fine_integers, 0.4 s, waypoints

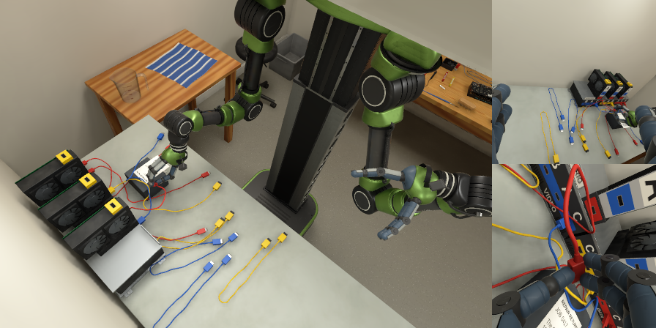R 565 -249 991, 83 -4 -56, 52 -30 80, 6, tips 0 -8 140, 12 18 148, -12 13 146. L 368 351 1346, 81 -50 -30, -40 -85 34, 126, tips 0 75 145, 12 -74 147, -12 -74 147. Base. Camera 810 293 1934, -46 -31 -83, -64 76 7
56494,-24883,99120,19082,13774,9820,627,0,-809,14021,1151,1779,14773,-1151,1279,14598,36785,35131,134568,21662,-2059,14388,12610,0,7517,14544,1152,-7408,14653,-1151,-7408,14654,0,0,0

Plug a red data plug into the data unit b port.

56955,-14069,95026,27617,8998,6188,0,0,1499,12627,1152,-1255,13289,-1151,-1142,13300,36766,35154,134572,21664,-2063,14394,12610,0,7519,14543,1152,-7410,14652,-1152,-7410,14652,11,0,2
